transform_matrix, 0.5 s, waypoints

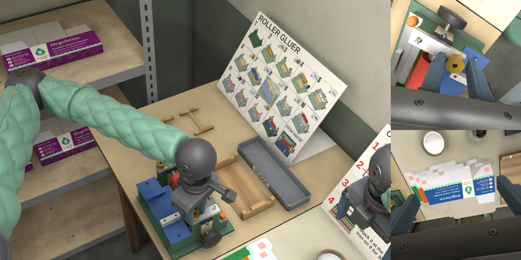R 752 2 303, 0 0 -100, 0 -100 0, 110. L 546 296 141, 0 0 -100, -95 -31 0, 30. Base. Camera 226 -247 1103, 35 59 -73, 87 -49 1
right matrix: 1.000 0.000 -0.002 0.752 0.000 -1.000 -0.002 0.002 -0.002 0.002 -1.000 0.303; gripper: 0.110
left matrix: 0.312 -0.950 0.001 0.546 -0.950 -0.312 -0.002 0.296 0.002 -0.001 -1.000 0.141; gripper: 0.030
base: 0.000 0.000 0.000

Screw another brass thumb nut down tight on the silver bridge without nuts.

left matrix: 0.993 -0.115 0.001 0.546 -0.115 -0.993 -0.001 0.297 0.001 0.001 -1.000 0.141
